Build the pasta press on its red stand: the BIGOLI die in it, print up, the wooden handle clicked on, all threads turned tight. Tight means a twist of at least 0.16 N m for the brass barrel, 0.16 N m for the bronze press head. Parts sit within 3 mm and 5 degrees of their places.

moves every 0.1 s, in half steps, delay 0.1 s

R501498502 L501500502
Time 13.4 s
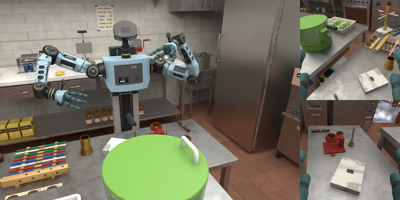C522 R411605512596529500504485401112t519434631i519566631m481566631r481434631e347556580 L520554547451530418416511554112t519566631i519434631m481434631r481566631e580603611

R501494502 L501496502
R501484502e499486498 L501484502e500486500
R499468503e500470500 L500468504e500468500
R500450504e500452500 L500450504e499452498
R500434504e501442502 L500434504e500438496
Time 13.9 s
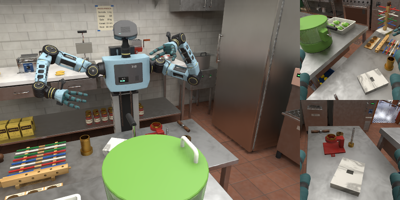C522 R411603512596529500504485401112t519434631i519566631m481566631r481434631e347554580 L520552547451531418416510554112t519566631i519434631m481434631r481566631e580601611

R502430504e501438502 L500430504e500432496
R501430502e501438502 L499430503e500432496
R501436502e502440499 L501436502e499438498
R501440502e501442497 L501440502e500442500
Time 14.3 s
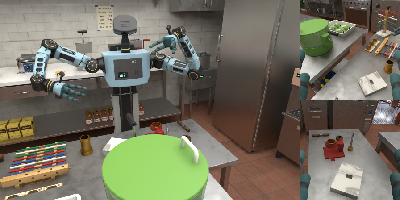C522 R411594512596529500504485401112t519434631i519566631m481566631r481434631e347545580 L520542547451531418416511554112t519566631i519434631m481434631r481566631e580592610

R499440503e499442498 L502440504e500444500
R499440503e499442498 L502442504e499444503
R499438503e499440498 L500440504e500442500
R502440504e499440498 L499442503e501442502
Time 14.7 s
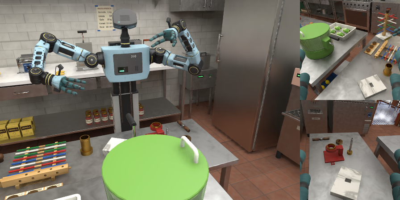C522 R411584512596529500504485401112t519434631i519566631m481566631r481434631e347536581 L520533547451531418416510554112t519566631i519434631m481434631r481566631e580582610

R502448504e498444496 L499448503e500448504
R502464504e497458495 L501462502e499462507
hold
hold
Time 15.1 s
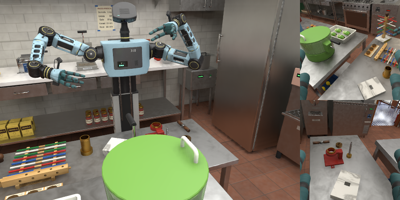C522 R411576512596529500504485401112t519434631i519566631m481566631r481434631e347527580 L520525547451531418416510554112t519566631i519434631m481434631r481566631e580574611

hold
hold
hold
B501495503
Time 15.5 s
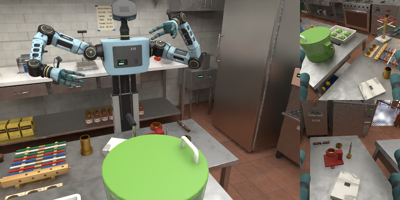C522 R411575512596529500504485401112t519434631i519566631m481566631r481434631e347526580 L520524547451531418416510554112t519566631i519434631m481434631r481566631e580573611

B503486508
B505475514
B507465519
B510456525
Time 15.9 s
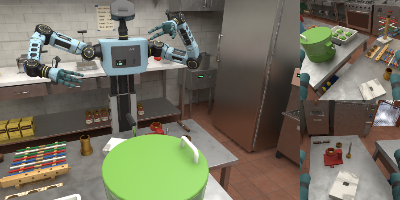C522 R410575508595530502507485401112t519434631i519566631m481566631r481434631e343526575 L518524546453530417415510552112t519566631i519434631m481434631r481566631e576573611

B512448529
B513442532
B513438534
B514437536
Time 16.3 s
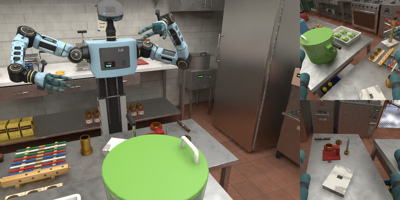C522 R400575492595529510515485402112t519434631i519566631m481566631r481434631e331526555 L505524539461530413411510544112t519566631i519434631m481434631r481566631e559573610

B514438536
B514440534
B513444531
B511450528
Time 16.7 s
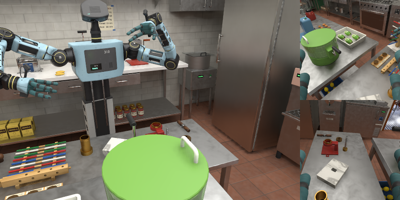C522 R392575473594529520525485404112t519434631i519566631m481566631r481434631e317526529 L491524530470531410407511535112t519566631i519434631m481434631r481566631e539573606

R503496505 L504500507 B509459524
B507468518
B505478512
B502489506
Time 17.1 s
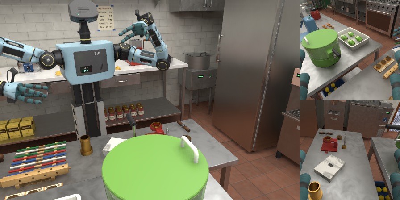C522 R388575460592529526531485406112t519434631i519566631m481566631r481434631e309525510 L483524524475531408405511529112t519566631i519434631m481434631r481566631e525573603

hold
hold
hold
hold
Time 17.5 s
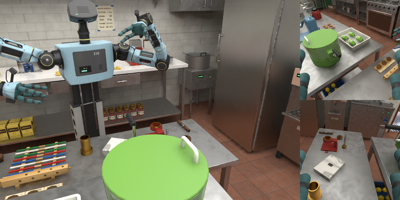C522 R389575460592529526532485406112t519434631i519566631m481566631r481434631e308525507 L484524524476530408405510528112t519566631i519434631m481434631r481566631e523573602

hold
R485494528495498503500t500508500i500492500m500492500r500508500
R471486562486496507500t500512500i500488500m500488500r500512500
R453476602472492516500t500511500i500489500m500489500r500511500
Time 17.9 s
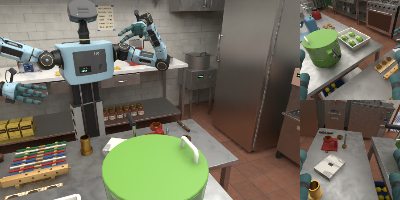C522 R388575460592530526532484407108t519438632i519562632m481562632r481438632e308525507 L483524523476531408405510528112t519566631i519434631m481434631r481566631e523573602

R439468627457486526500t500511499i500489499m500489499r500510499e502420645
R430466632439474535500t500511500i500489500m500489500r500511500e490448669
R426470619423460546500t500511500i500489500m500489500r500511500e474494670
R433486579412444552500t500512500i500488500m500488500r500512500e455544624
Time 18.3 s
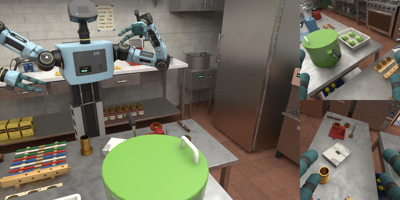C522 R379571478585548524542468415079t519453631i519549631m481549631r481451631e307514527 L483524524476530408405510529112t519566631i519434631m481434631r481566631e523573602

R441508534406432557500t500512500i500489500m500489500r500511500e442582559
R458538479408420558500t500506500i500489500m500489500r500511500e445592472
R473564433413414558500t500505500i500495500m500495500r500505500e464572413
R492588401426416553500t500503500i500495500m500495500r500505500e490550370
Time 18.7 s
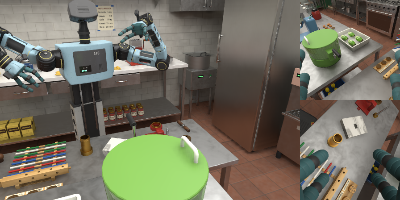C522 R370573484559579519577453457056t519464631i519536631m481536631r481464631e300522541 L483524524476530408405510529112t519566631i519434631m481434631r481566631e523573602

R505602385439422547500t500505499i500495499m500495499r500505499
R515614385453432540500t500511498i500484497m500484497r500516497
R521618386464440534500t500501500i500499500m500499500r500501500
R522624390470450529500t500497500
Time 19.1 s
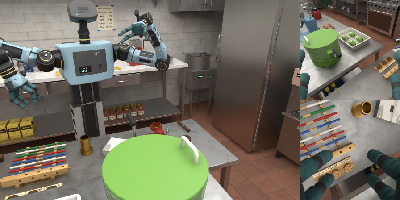C522 R369589467531594510595468506039t519472630i519527630m481527630r481472630e300529520 L483524524476531408405510528112t519566631i519434631m481434631r481566631e523573602

R525626391475456526500t500494501
R526630392480462523500
R525632395484468522500e560712407
R526636397489474519500e579702426
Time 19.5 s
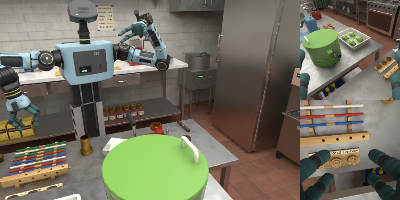C522 R373608450516599505593483533049t519467631i519532631m481532631r481468631e305547499 L483524524476531408405511528112t519566631i519434631m481434631r481566631e523573602

R528638401491478518500e594668443
R532638405493480517500
R534638409492482515500
R535638410494484514500
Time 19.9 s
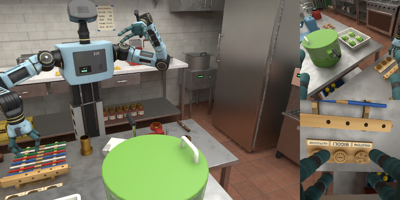C522 R377629434508600503589492544049t519467631i519532631m481532631r481467631e318575489 L483524524476531408405511528112t519566631i519434631m481434631r481566631e523573602

R532636414495486512500
R527618426496488511500
R522596442496490509500
R515562463
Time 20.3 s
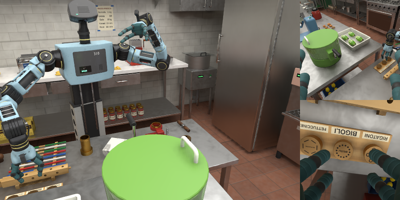C522 R382649420502600502586497551049t519467631i519532631m481532631r481467631e336586483 L483524524476531408405510528112t519566631i519434631m481434631r481566631e523573602

hold
hold
hold
hold
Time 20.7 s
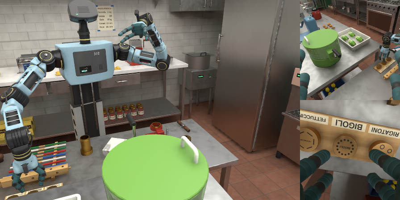C522 R383655417500600501585500553049t519467631i519532631m481532631r481467631e344588481 L483524524476531408405510528112t519566631i519434631m481434631r481566631e523573602

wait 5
R497498504
hold
hold
hold
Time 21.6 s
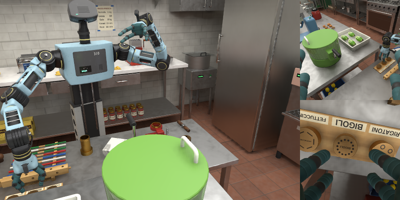C522 R383655417500600500585500552049t519467631i519532631m481532631r481467631e343589482 L483524524476531408405510528112t519566631i519434631m481434631r481566631e523573602

R491520505
R483542506
R481562507
R483568506
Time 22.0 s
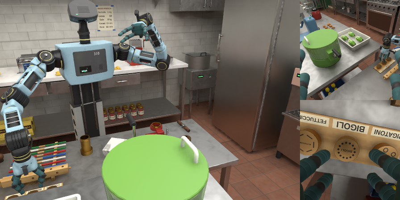C522 R382659417500600501585500553049t519467631i519532631m481532631r481467631e343589482 L483524524476531408405510528112t519566631i519434631m481434631r481566631e523573602

R489566505
R495558503
R499542503
hold
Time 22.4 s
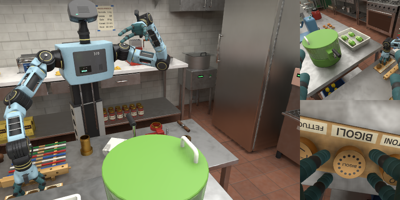C522 R380669417500600501585500552049t519467631i519532631m481532631r481467631e346592483 L483524524476531408405510528112t519566631i519434631m481434631r481566631e523573602

R499508503
hold
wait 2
Rt500505500i500495500m500495500r500505500
hold
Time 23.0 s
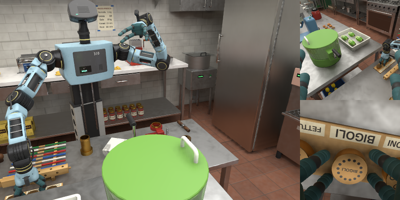C522 R380671417500600501585500553049t519467631i519532631m481532631r481467631e348593483 L483524524476531408405510528112t519566631i519434631m481434631r481566631e523573602

Rt500505500i500495500m500495500r500505500
Rt500505500i500495500m500495500r500505500
Rt500505500i500494500m500494500r500505500
Rt500505500r500506500
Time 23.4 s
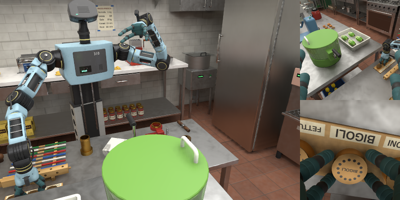C522 R380671417500600500585500553039t519473631i519527631m481527631r481472631e348593483 L483524524476531408405510528112t519566631i519434631m481434631r481566631e523573602

Rt500505500i500494500m500494500r500506500
Rt500501499i500498499m500498499r500502499
Rt500510497i500484495m500483495r500516495
Rt500519493i500470487m500470487r500529488
Rt500525489i500463480m500462480r500537480
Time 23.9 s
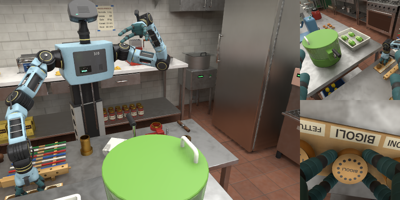C522 R380671417500600500585500552030t519477631i519523631m481523631r481476631e348593483 L483524524476531408405510528112t519566631i519434631m481434631r481566631e523573602

Rr500536481
R500478504497500499500i500465481m500465481
R504446507495498498500t499522491
R514418520484494495500
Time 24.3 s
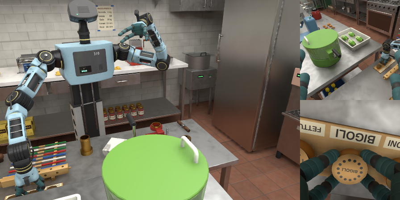C522 R380671417500600500585500553025t520479630i519521631m481521631r481479631e347593483 L483524524476531408405510528112t519566631i519434631m481434631r481566631e523573602

R533402544466486490500
R556400570448478486500
R579408599435468483500
R600418622435460482500
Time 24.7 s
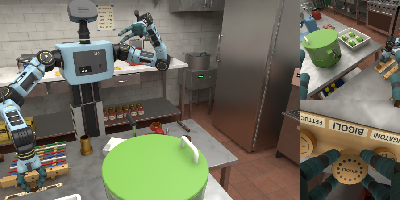C522 R384658421503599486582505556025t520479630i519521631m481521631r481479631e332590486 L483524523476531408405510529112t519566631i519434631m481434631r481566631e523573602

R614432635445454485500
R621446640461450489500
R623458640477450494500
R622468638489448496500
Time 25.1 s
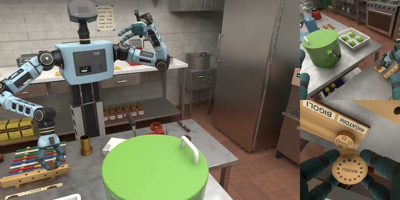C522 R399647439517589458569520569025t520479630i519521631m481521631r481479631e320586492 L483524524476531408405510529112t519566631i519434631m481434631r481566631e523573602

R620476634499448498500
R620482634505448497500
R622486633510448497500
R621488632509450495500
